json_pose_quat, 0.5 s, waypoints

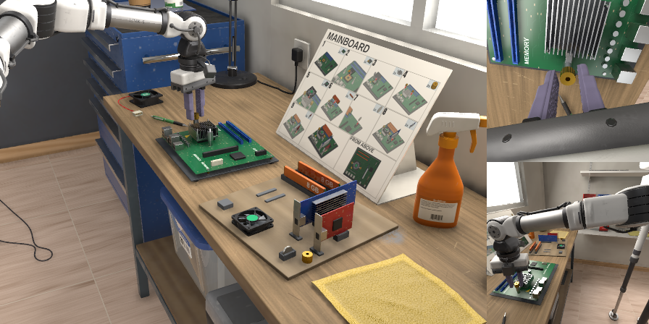R 753 347 870, 0 0 -100, -94 -35 0, 24. Base. Camera 284 -861 1363, 40 80 -44, 89 -45 -1
{"arm": {"position": [0.753, 0.347, 0.870], "rotation": [0.002, -0.823, 0.568, 0.000], "gripper": 0.024}, "base": [0.000, 0.000, 0.000]}

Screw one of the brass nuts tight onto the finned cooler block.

{"arm": {"rotation": [0.001, -0.966, 0.259, 0.001]}}
